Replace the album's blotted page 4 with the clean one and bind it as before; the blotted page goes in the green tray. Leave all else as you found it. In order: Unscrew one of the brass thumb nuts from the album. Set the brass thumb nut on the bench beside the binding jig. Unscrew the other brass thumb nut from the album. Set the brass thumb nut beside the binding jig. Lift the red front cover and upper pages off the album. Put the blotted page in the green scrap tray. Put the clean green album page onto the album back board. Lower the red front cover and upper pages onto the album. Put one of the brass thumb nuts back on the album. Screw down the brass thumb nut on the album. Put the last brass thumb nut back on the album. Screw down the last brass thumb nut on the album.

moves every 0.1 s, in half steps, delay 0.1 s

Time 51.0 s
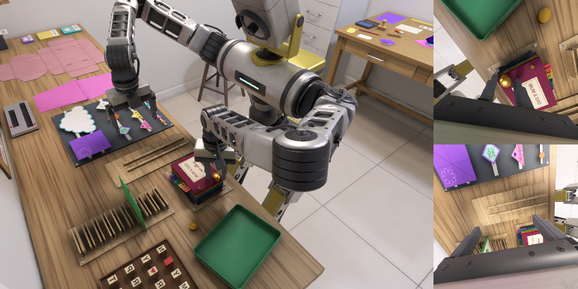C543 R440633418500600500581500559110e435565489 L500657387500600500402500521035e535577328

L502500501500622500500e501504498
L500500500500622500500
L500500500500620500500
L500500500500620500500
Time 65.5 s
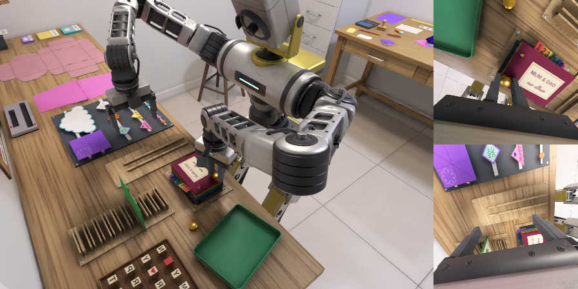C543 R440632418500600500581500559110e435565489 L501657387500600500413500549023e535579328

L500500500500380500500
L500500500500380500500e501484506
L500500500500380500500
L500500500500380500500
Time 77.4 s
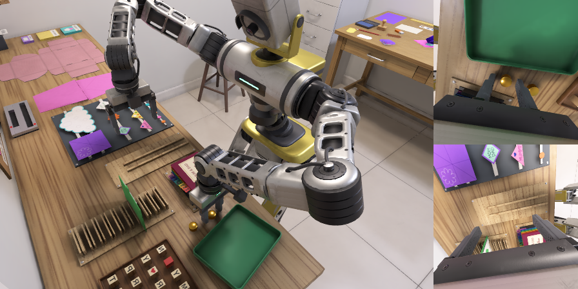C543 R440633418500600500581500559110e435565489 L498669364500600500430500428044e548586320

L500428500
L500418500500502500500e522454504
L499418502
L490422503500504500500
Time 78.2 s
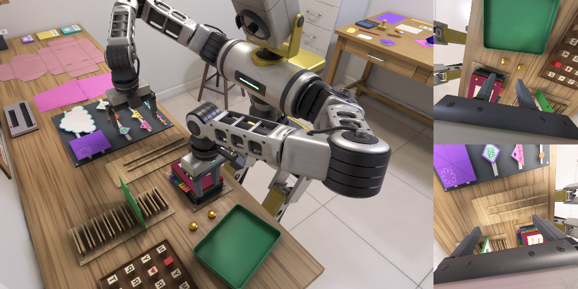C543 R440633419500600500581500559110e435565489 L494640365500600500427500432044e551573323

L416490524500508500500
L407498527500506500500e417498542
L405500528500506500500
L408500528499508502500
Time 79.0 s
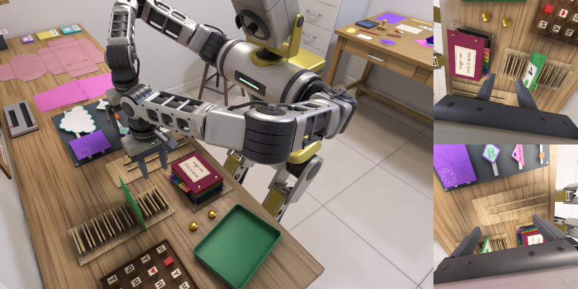C543 R440633419500600500581500559110e435565489 L459637375501600500420501440044e522574340

hold
L498502499500502500500
hold
L500500500
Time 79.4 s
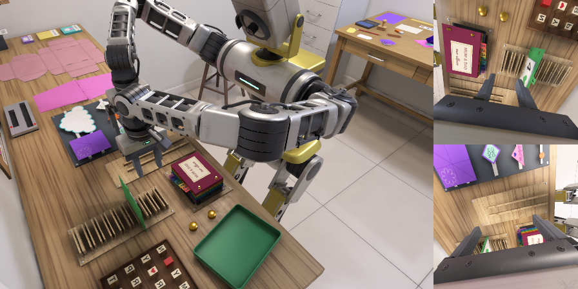C543 R440633419500600500581500559110e435565489 L457637376500600500420500440044e520575341

hold
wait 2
L490502493
L481504485
L468508476
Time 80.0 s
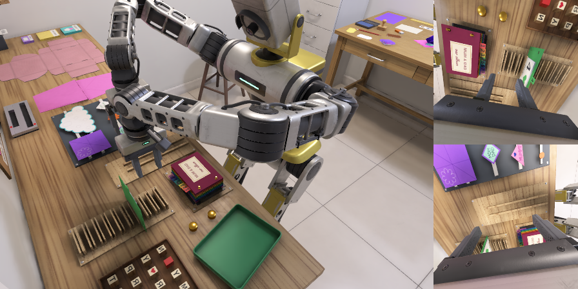C543 R440633419500600500581500559110e435565489 L457637376500600500419500441044e520575341

L459512468
L456514469
L459514471
L469522479
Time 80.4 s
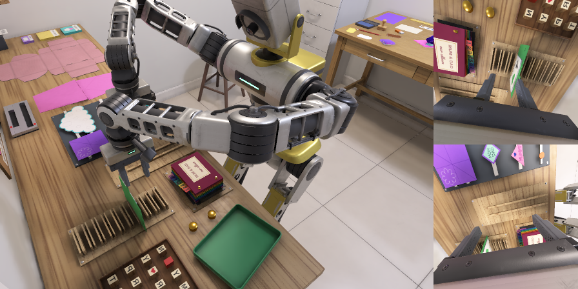C543 R440633418500600500581500559110e435565489 L448639369500600500419500441044e516579344

L481530485
L490540493
L497544498
L499538502
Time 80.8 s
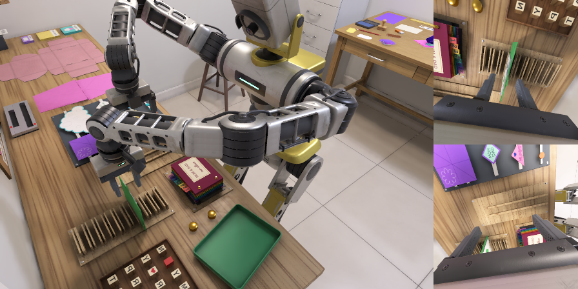C543 R440633419500600500581500559110e435565489 L444644366500600500419501441044e513584346

L500528500
L502516501
hold
L500500500
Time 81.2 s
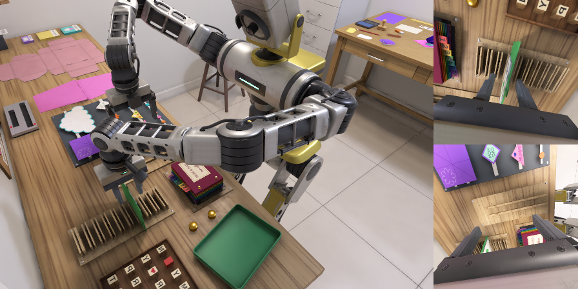C543 R440633418500600500581500559110e435565489 L443652366500600500419500441044e512587346

hold
L500500500500500500460
L500500500500500500460
L500500500500500500460
L500498500500500500486
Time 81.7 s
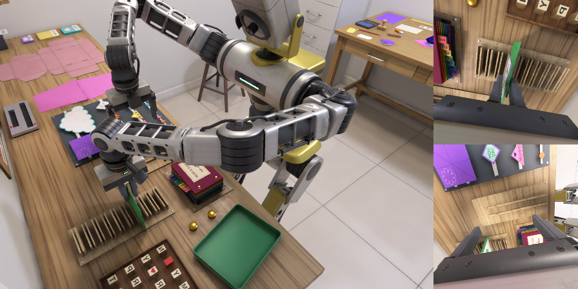C543 R440633419500600500581500559110e435565489 L443652366500600500419500441005e512587346

hold
hold
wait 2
L502488501
L502472501
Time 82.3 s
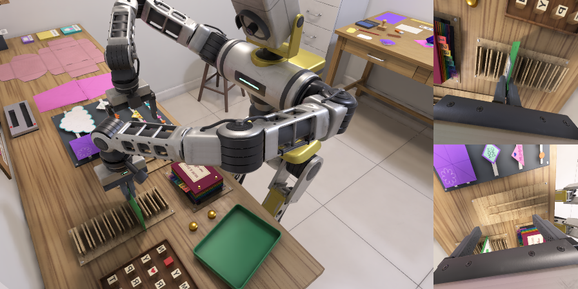C543 R440633418500600500581500559110e435565489 L443652366500600500419500441004e512587346

L502452501
L502440501501498498500
L500440500504494498500
R501500498 L502450501510488497500
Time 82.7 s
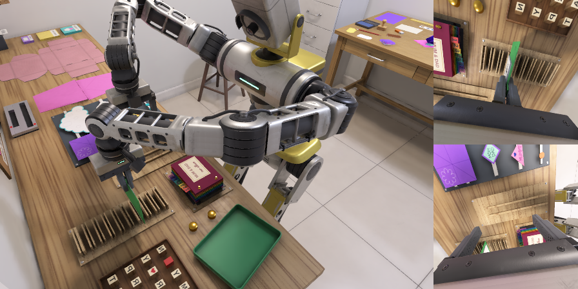C543 R440633419500600500581500559110e435565489 L444641366500600501420501440004e513582346

R502496494496494502500 L504466501516478495500
R505490486492484504500 L507478500522470491500
R511484473482470507500 L510486503528460489500
R516478462474458508500 L512486504536454490500e513510477
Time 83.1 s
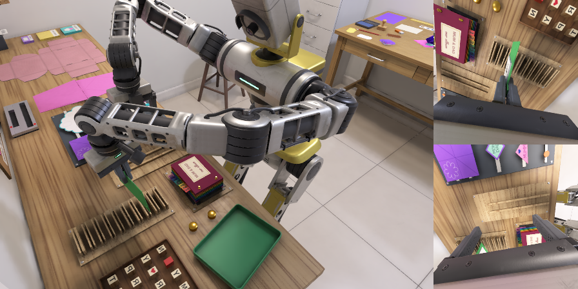C543 R441631416499600495576504565110e435565490 L445634367504599515432513428004e514581346

R521472456470452510500 L512486501538452489500
R521470453469450511500 L509486502538452486500
R522470451469448511500 L508488503538452486500
R524468453468446509500 L508486503538452486500
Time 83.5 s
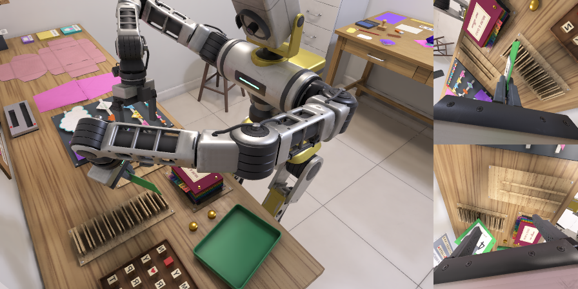C543 R445625407497596472547526585110e435566492 L447631367502590543464541416004e517584340

R526468452468446509500e497512510 L509486502538450486500
R525468451467448510500 L507486500537450488500
R525470451469450511500 L504486501536454490500
R528478451470450510500 L503486500533458490500
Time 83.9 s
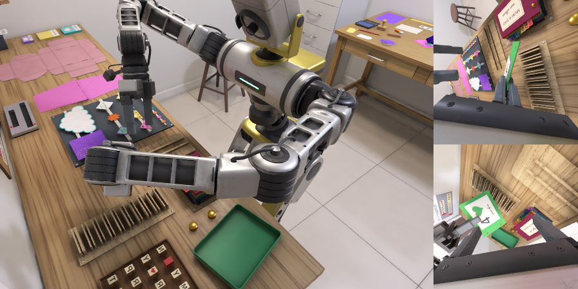C543 R451618396505587450509549587110e434569494 L449628367490575565500565424004e525589332

R526490449474456508500 L503490500526468492500
R525504451480466507500 L503494500516480495500
R520522455486480505500 L501496498508490496500
R514534458492490501500 L500498500
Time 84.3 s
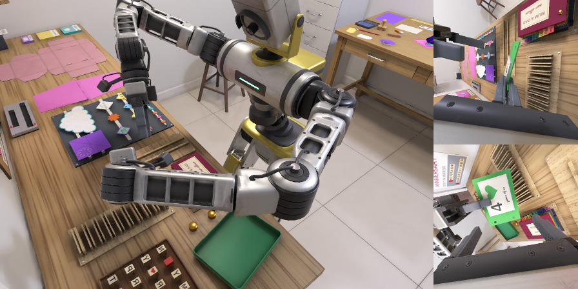C543 R456617385516578439481563575110e431573490 L449626367479564573518576438004e533593326

R510534467497496500500e494500465
R506526479e498496473
R504512491500500500500e500498487
hold
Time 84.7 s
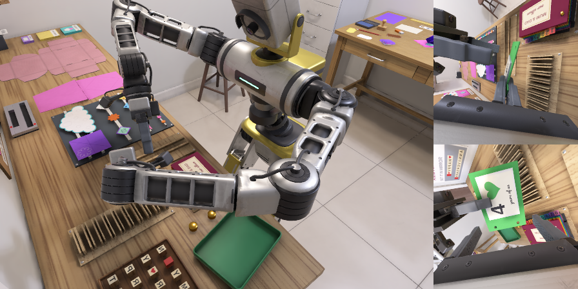C543 R458624379518577438478564574110e430574483 L449626367479564574519577439004e533593326

R500500500
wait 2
R500508493
R501516486498500499500
R503522480
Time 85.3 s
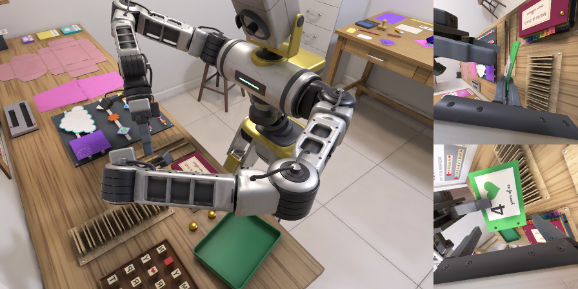C543 R458624379518577438478564573110e429574482 L449626367479564574519576438004e533593326

R504524478500500497500
R505520481
R504516485
hold
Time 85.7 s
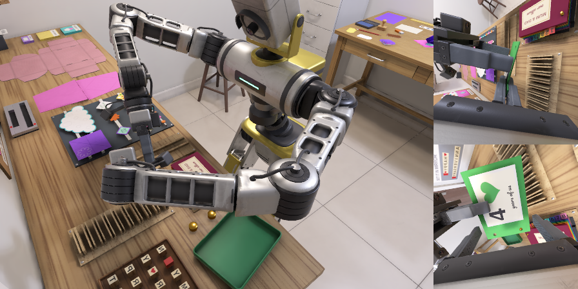C543 R459629374519576438479565573110e429576477 L449626367479564574519576438004e533593326

R501502498
R500500500
R500500500500500500470
hold
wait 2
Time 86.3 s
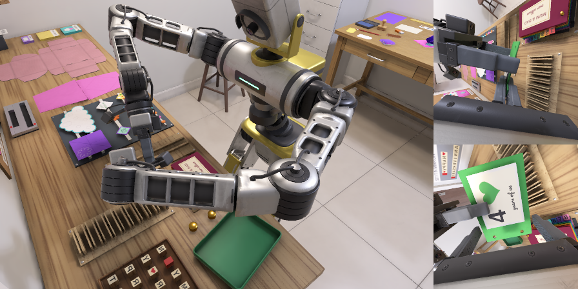C543 R459630373519576438479565573110e429576475 L449626367479564574519576438004e533593326

hold
hold
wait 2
L500500500500500500536
hold
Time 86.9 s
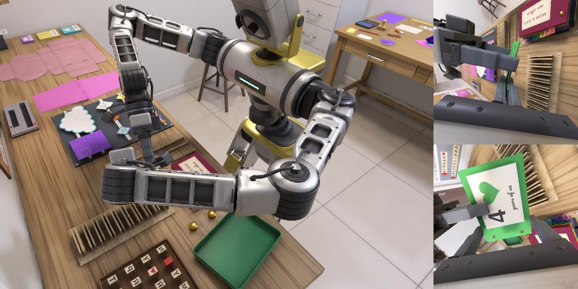C543 R459630373519576438479565573099e428576475 L449626367479564574519576438004e533593326

hold
hold
L502496494
L505486484
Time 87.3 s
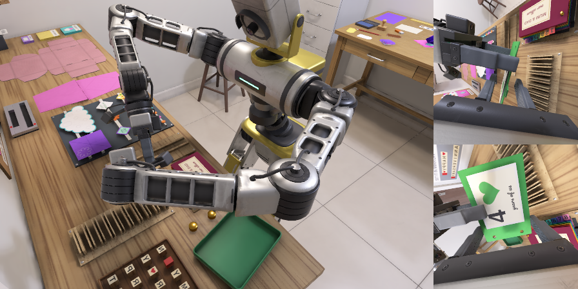C543 R459630373519576438479565573099e428576475 L449626367479564574519576438040e533593326

L508470466
L513456450
L518454446499502502500
L521466456496504502500
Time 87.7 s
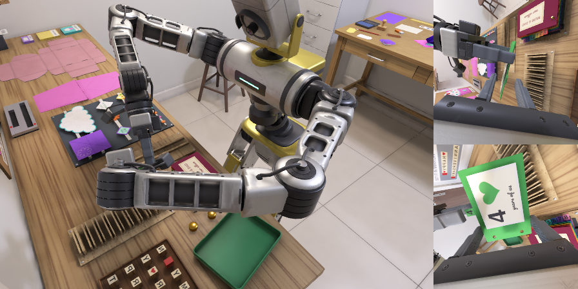C543 R459630373519576438479565573099e429576475 L451620360479564573519576438040e534591325

L533488467490512503500
L552510474484524505500
L574526476476534509540e542486482
L593536470466542512540
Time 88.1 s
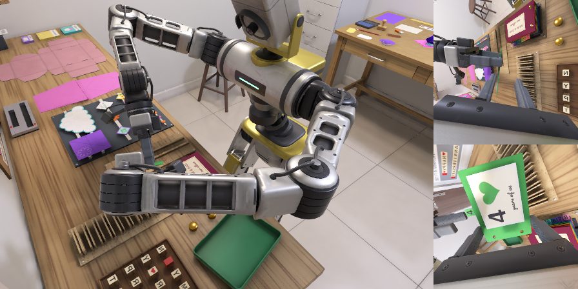C543 R459630373519576438479565573099e428576475 L460618352485571569507571430041e538588324

R500502497503504500500 L603540468463548512540
R498506493507512498500 L605540467462552511530
R497512485515526497500 L605542465460552512500
R496518479526540492500e521456440 L604540463460550512500
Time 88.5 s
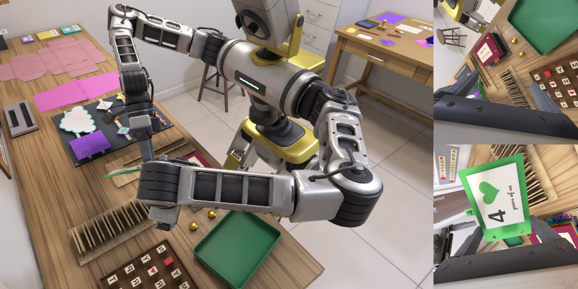C543 R459631372516578440485562577099e429575474 L482626345500587550473548416110e552586319

R495522474533550490500e527456422 L602540462462550511500
R495524471534556491500 L601540464462550511500
R496524472534558491500 L598538464463550512500
R498524473534558488500 L594536466463548512500
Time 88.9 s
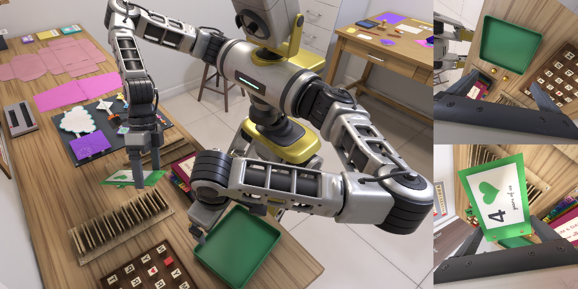C543 R458636366502590457521542588099e434567458 L504635337504598521439519423110e571587316

R497526475534558488500 L576528473468540509500
R497530475536558490500 L552518482479528504500
R499532474533554490500 L528510489489516502500
R501536478529546492500 L511506496
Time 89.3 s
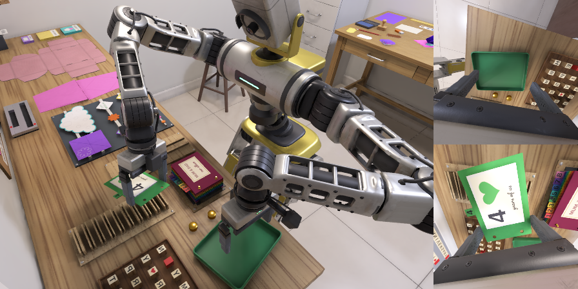C543 R457642361497598483561516578099e442567440 L519640331500600501420501440110e589590318

R501544483522538494500 L503502500500500500500
R500558487516530495500
R500558490511518496500
R501548496504508498500e509522482
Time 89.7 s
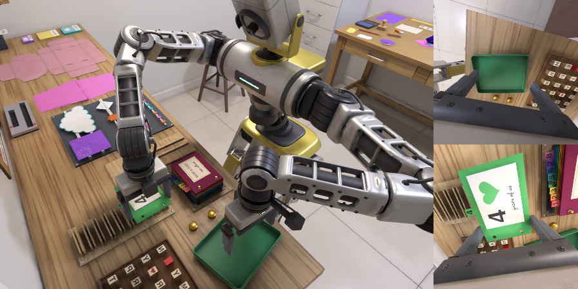C543 R458653357500600499580501560099e448575427 L520641331500600500420500441110e591591318

R500530500e504510491
hold
hold
hold
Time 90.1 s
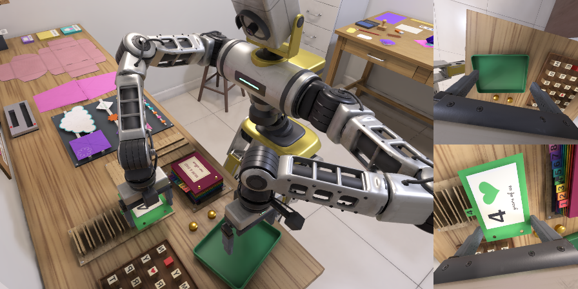C543 R458658357500600500581500559099e449578424 L520641331500600500420500441110e590591318

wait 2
R498510499
R498522499501500498500
R500528500
R502526501498500499500
